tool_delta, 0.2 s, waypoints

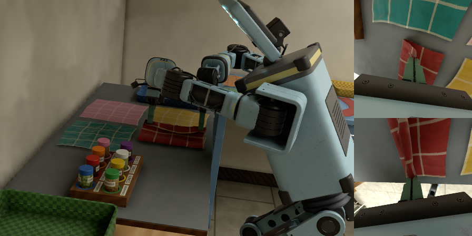R 164 648 1634, -3 93 -36, 8 36 93, 2. L -41 647 1659, -5 93 -36, 9 37 93, 2. Base. Camera 720, 4 35 94, 99 -11 0

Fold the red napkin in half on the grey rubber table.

R500519510505500500501 L500519509505500500502 B500500500
